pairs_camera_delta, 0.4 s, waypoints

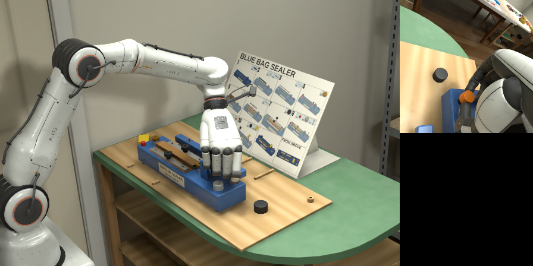R 85 126 1727, 6 90 42, 13 42 -90, 10, tips 23 44 154, 25 88 156, 9 63 102, -14 59 91, -30 57 82. Base. Camera 960, -5 -90 -44

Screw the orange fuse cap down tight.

position x=+1 y=-1 z=+0 rotation rx=+0.0 ry=+0.1 rz=+0.0 grip=+5 thumb thumb_x=+1 thumb_y=-4 thumb_z=+0 index index_x=+0 index_y=+3 index_z=+0 middle middle_x=+0 middle_y=-1 middle_z=+3 ring ring_x=+0 ring_y=-1 ring_z=+2 little little_x=+0 little_y=-1 little_z=+2 | base forward=+0 left=+0 turn_left=+0.0
